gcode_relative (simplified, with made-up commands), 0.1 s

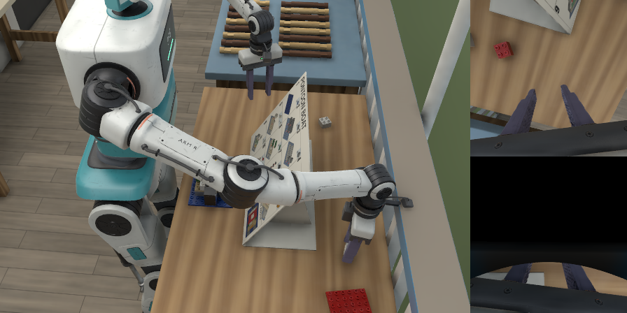R 592 -275 38, -8 2 -100, -21 -98 0, 49. L 367 298 83, 0 0 -100, -93 -36 0, 50. Base. Camera 341 -974 1067, -3 70 -71, 100 3 -1

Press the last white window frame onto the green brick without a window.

T1 G91 G1 X0.4 Y0.0 Z-3.5
